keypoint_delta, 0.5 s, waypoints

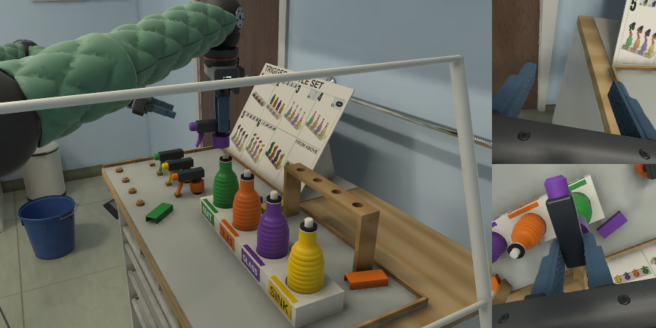R -50 267 871, -1 100 1, -27 -1 96, 21. L -244 384 1393, 89 41 21, 23 0 -97, 78. Base. Camera 498, 0 38 93, 100 0 0

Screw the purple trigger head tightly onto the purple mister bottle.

R592487323493501520507501480 L500500500 B500500500
